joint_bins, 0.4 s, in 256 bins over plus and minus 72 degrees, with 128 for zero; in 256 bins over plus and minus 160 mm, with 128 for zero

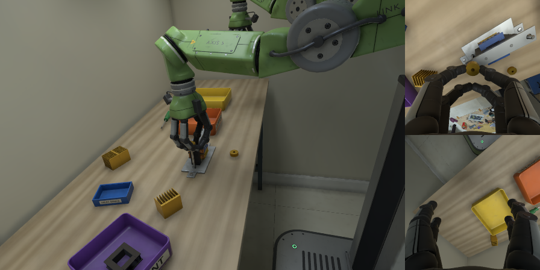R joints 36 -20 89 47 112 157 20, 408 -431 229, 0 0 -100, 55 84 0, 126, tips 18 -74 147, 18 74 147, -18 74 147, -18 -74 147. L joints -15 -29 89 33 40 -119 116, 442 103 93, -6 3 -100, -49 -87 0, 18, tips 18 17 146, 18 -17 145, -18 -6 142, -18 6 142. Torso joints 779. Base. Camera 212 621 435, 32 -81 -49, -95 -31 -11

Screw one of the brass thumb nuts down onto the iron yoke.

128 128 128 128 128 128 128 255 128 128 128 128 128 128 128 128 128 128 128 128 128 131 117 142 124 126 41 7 128 128 128 128 128 128 128 128 128 128 128 128 128 128 128 128
